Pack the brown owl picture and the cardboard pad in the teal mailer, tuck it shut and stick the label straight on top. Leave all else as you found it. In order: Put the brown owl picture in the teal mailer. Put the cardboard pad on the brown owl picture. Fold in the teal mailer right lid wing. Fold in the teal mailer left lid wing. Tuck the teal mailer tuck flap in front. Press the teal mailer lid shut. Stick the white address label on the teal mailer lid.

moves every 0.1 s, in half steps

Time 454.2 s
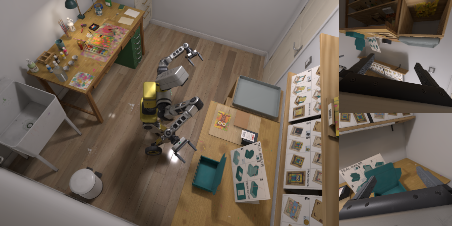C559 R556832362571519432432496427110e565802449 L595879622560528425579494561110e506893627

hold
R500496500 L500496500
R500486500e500486500 L500486500e500486500
R500472500e500470500 L500472500e500472500
R500460500e500460500 L500460500e500460500
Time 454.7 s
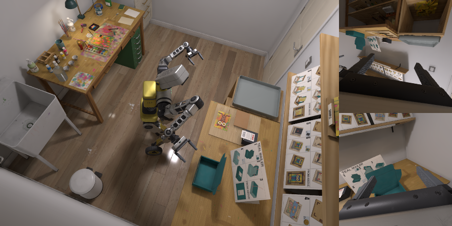C559 R556828362571519432432496427110e565799449 L594874622560528425579493561110e506890627

R500452500e499458503 L500452500e501456502
R500448500e499458503 L500448500e502454503
R500454500e499458503 L500454500e501456502
R500458500e500458500 L500458500e500458500
R500460500e500458500 L500460500e500460500
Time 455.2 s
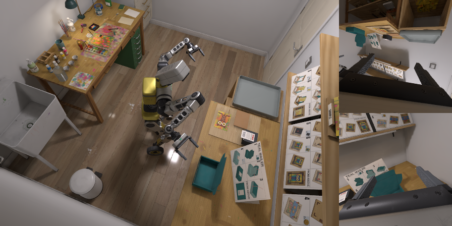C559 R556815362571519432432496427110e565787450 L595861622560528425579494561110e507878628

R500460500e500460500 L500460500e500460500
R500462500e500460500 L500462500e500460500
R500462500e500460500 L500462500e500460500
R500460500e500460500 L500462500e500460500
R500462500e502460499 L500462500e500460500
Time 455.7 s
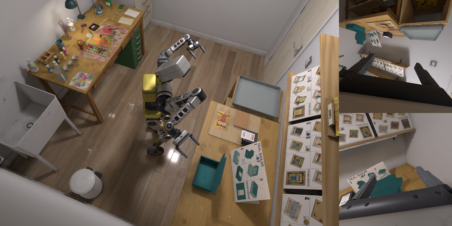C559 R556804362571519432432496427110e565777450 L595851622560528425579494561110e507867628

R500462500e502460499 L500460500e500460500
R500464500e501460497 L500464500e499462498
R500470500e501460494 L500472500e500464496
R500484500e502476496 L500486500
L500496500
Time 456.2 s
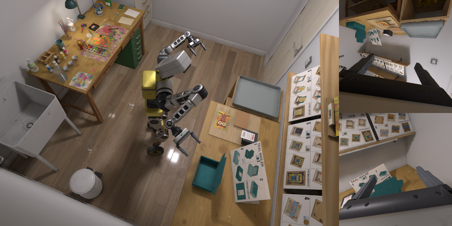C559 R556797362571519432432496427110e565767449 L594844622560528425579494561110e506858627

hold
R500498500
hold
hold
B500500499
B500500495
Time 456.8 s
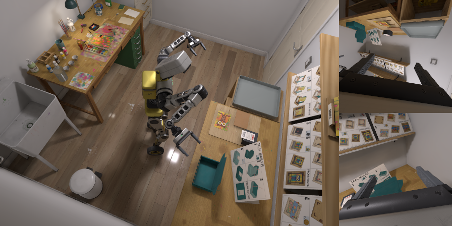C559 R556797362571519432432496427110e565767449 L595844622560528425579494561110e506858627

B500500489
B500500483
B500500478
L502500499 B500500473
R497500499 B500500468
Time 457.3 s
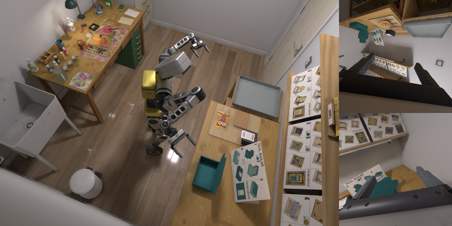C559 R546797358566519428427496432110e561767444 L602844614555528421583494555110e515858626

B500500463
B500500458
B500500453
B500500449
B500500444
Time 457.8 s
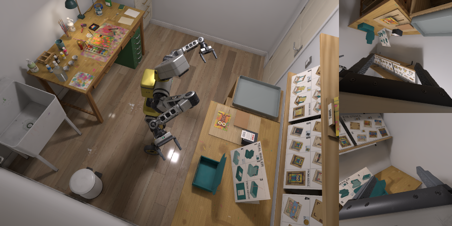C559 R520797352554519418417496445110e549767434 L618844595541528413591494541110e534858621

L500500497 B500500440
R499500499 B500500436
B500500433
B500500430
B500500427
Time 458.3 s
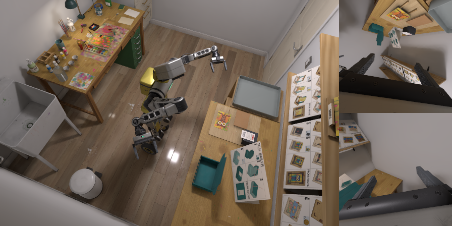C559 R481797350532519407406496466110e529767423 L635844563519528406598494517110e560858608

B500500424
L500498500 B500500421
B500500419
B500500417
L500500500 B500500416
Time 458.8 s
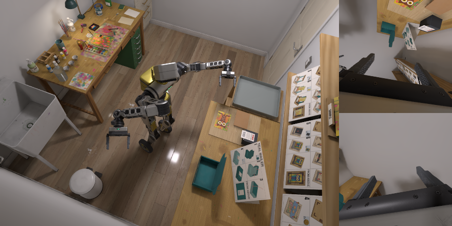C559 R435797361503519402400496496110e502767416 L645844519490528404599494488110e586858585

B500500414
B500500414
B500500413
B500500413
R498500502500502500500 B500500413
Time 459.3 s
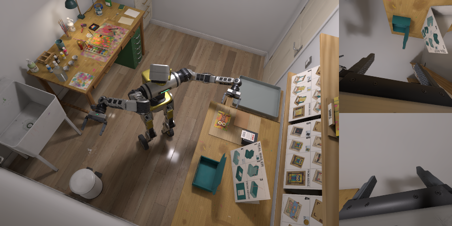C559 R390797388472519406404496528110e472767419 L640844470460528413590494456110e606858551

B500500414
R500500500 B500500415
B500500417
B500500418
B500500420
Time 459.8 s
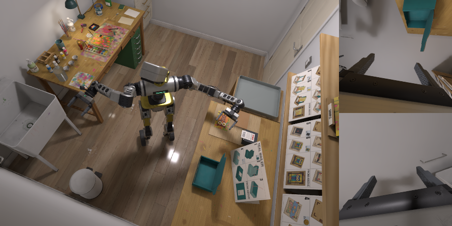C559 R358797427443519420418496557110e445767430 L620844426434528430572494430110e613858514

B500500422
B500500425
B500500427
B500500431
B500500434
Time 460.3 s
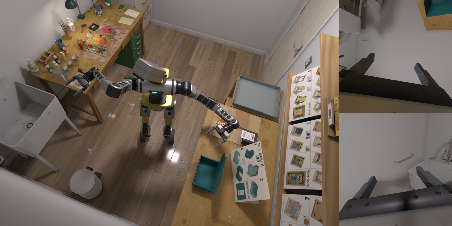C559 R340797469423519439437496578110e425767447 L592844394417528451549494413110e610858481

B500500438
R501500499 L501500501 B500500442
B500500446
B500500450
B500500455
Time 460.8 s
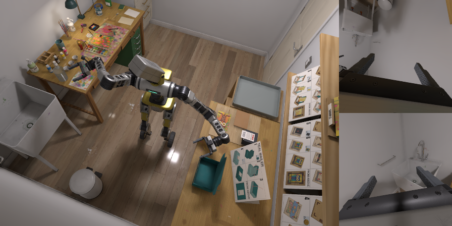C559 R335797502412519457455496589110e414767463 L566844376409528470530494405110e601858457

R498500499 B500500460
L503500500 B500500465
B500500470
B500500475
R501500498 B500500480
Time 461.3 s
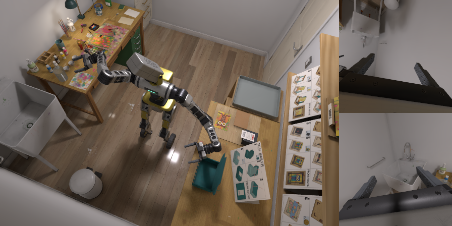C559 R336797522407519468467496594110e409767474 L549844368406528481518494402110e594858444

B500500485
R501500498500498500500 L502500501 B500500491
hold
B503500505
B509500515
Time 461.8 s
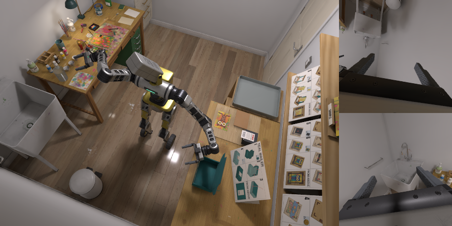C559 R336797526407519470468496595110e408767476 L545843367405528484515493401110e592858441

B515500525
R499500495 L501502498 B521501535
B527501545
R500498496 B532502554
L501502498 B536502561
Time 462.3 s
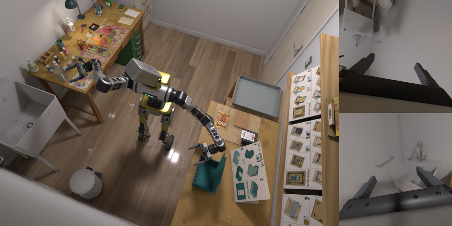C559 R331797491412519457455496589110e409767452 L561843365409528470529493405110e596858445

B540502567
R501500498 B543503572
L501500499 B545503576
B546503579
B547504580
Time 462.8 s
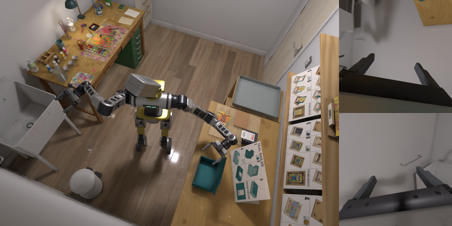C559 R334797425427519434433496574110e420767409 L590844366420528446554494416110e603858453

B547504580
B546503578
B544503575
B542503571
B539502565
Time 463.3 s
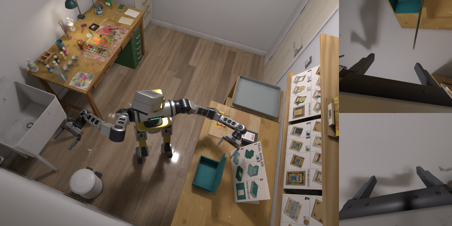C559 R357797359448519416415496552110e445767368 L620844376439528426576494435110e607858463

B534502558
B529502550
L498498501 B524501541
B519500531
R496500503 B513500521
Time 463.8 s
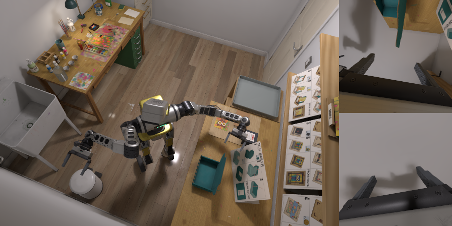C559 R381797323464519409407496536110e465767348 L636844385453528416586494449110e608858469

B506500511
R497500505 L498500500 B501500507
B499500514
L500500498 B500500528
R504498497 L502500500 B501500543
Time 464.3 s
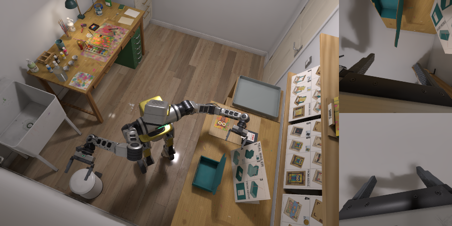C559 R388797316470519407405496530110e470767345 L639843393458528414589493455110e606858475

L502502502 B501500555
R502500500 L500500504 B500500564
L500500504 B500500570
R500500500 B500500573
B500500574
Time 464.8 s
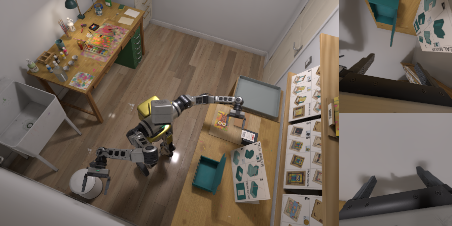C559 R420797294493519402400496507110e493767342 L645844429480528406597494477110e593858500

B500500571
B500500565
B500500556
B500500545
L501500498 B500500532
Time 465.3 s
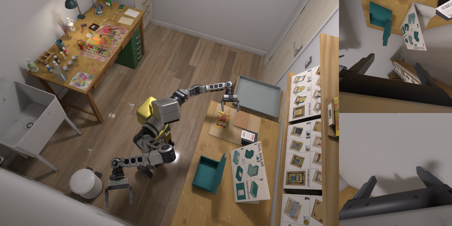C559 R454797280515519403401496484110e514767344 L642844463502528404600494500110e576858521

R497500501 B500500518
L500500496
hold
R498500499
hold
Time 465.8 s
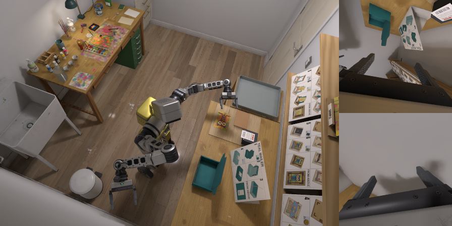C559 R458797279518519404402496481110e517767344 L641844467505528404600494503110e573858523

hold
E501500
E515503
E541509
E575516
E607523
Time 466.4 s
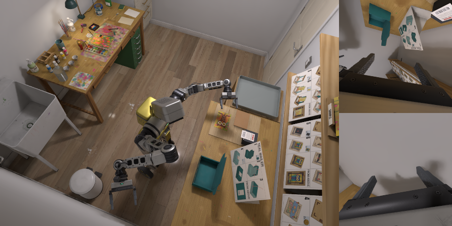C559 R458797279518519404402496480110e516767344 L641844467505528404600494503110e573858523

E630528
E640530
E636529
E618525
E588518
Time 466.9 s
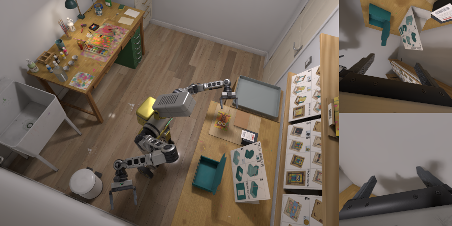C559 R458797279518519404402496480110e516767344 L641844467505528404600494503110e573858523

E552511
hold
hold
hold
hold
hold
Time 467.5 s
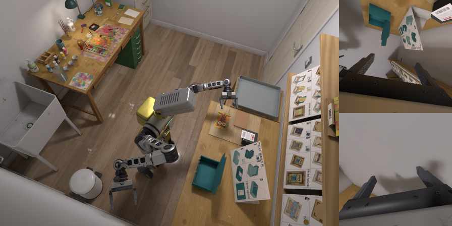C559 R458797279518519404402496480110e516767344 L641844467505528404600494503110e573858523

hold
R497472519501502516494 L498510502506506487496
R492446540499506533487 L496522503514512473492
R492434552500508538500 L497526507515514469500
R490436552500510536493 L495526507515514469495
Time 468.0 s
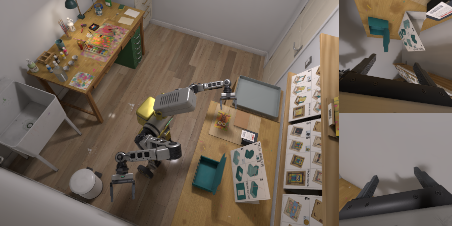C559 R457786288509522403405474485090e522769349 L641848468503535407597476494097e573858523

R488442553500512536500 L495528505517516467500
R487446555500514536493 L495528505517516469496
R485450557501516534500e525512528 L497528507518516471500
R485456555501518534493 L497530509518516471495
R484462551503520534500 L496530511517516469500
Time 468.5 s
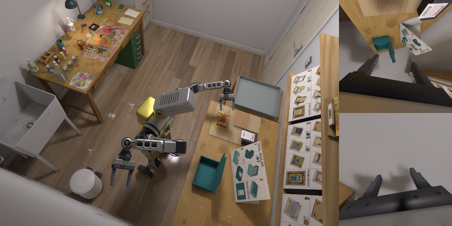C559 R453772303488522403417444498076e530773356 L640856470501550413584452474088e573857524

R485468545503522532493 L498532511518518471495
R488474538505522530500e523540490 L498532511518518473500
R491478534505524530494e515552465 L498530512518518473495
R492480526505524530500e516558461 L498530512518518473500
R495484519505524530494 L498530512520518473496
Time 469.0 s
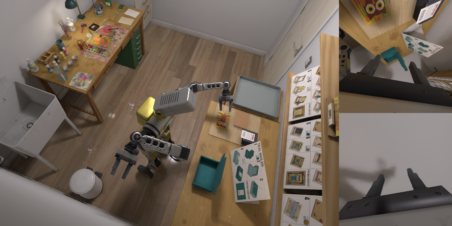C559 R450766312461519410437423511057e535785352 L639864473502563422562438452074e572857525

R499484516505524530500 L498532514520520473500
R502484512503524530495 L501532516518520473495
R503486508503524530500 L500532514518520475500
R503486506503524530495 L500530514520520474495
R505484503501524530500 L501530516520522474500
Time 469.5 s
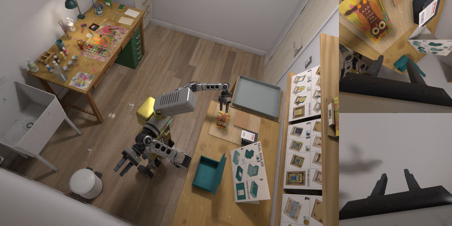C559 R451762315438507422465409519047e539802346 L639873477506575434535437431064e570857527

R507482503501524530500 L501530518519522477495
R511480502501522530500 L501528518519522477500
R513480504499522533500 L501528516519522477496
R513478504497522533500 L501528516518522475500
R517476503497520533497 L501528516521524476500
